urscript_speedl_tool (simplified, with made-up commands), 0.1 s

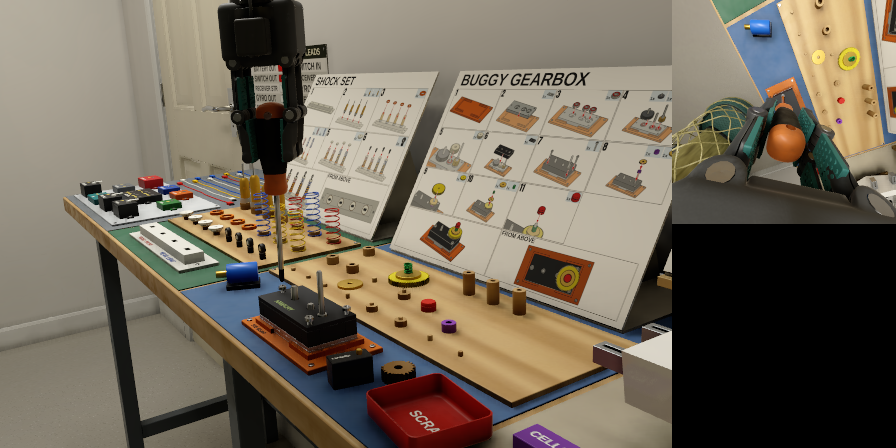R -75 85 744, 0 100 0, 99 0 -17, 30. Camera 291, -1 24 97, 100 6 0

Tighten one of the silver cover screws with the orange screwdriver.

speedl(in_tool([-0.002, 0.003, 0.036, 0.01, -0.01, -0.11]), a=5)
rq_move(207)
